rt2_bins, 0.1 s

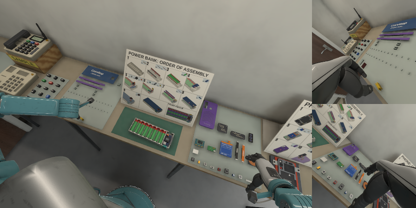R 400 -430 1007, 0 0 -100, 100 0 0, 96, tips 15 -12 123, 21 106 124, 4 106 125. L 406 369 921, 0 0 -100, -26 -97 0, 16, tips 16 -25 124, 15 -68 126, 7 -44 74. Base. Camera 202 -95 1620, 50 13 -86, 33 -94 5

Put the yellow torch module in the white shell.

0 128 128 128 128 128 128 0 128 128 128 128 128 128 128 128 128 130 123 124 129 128 130 214 128 128 128 128 128 128 128 128 128 128 128 128
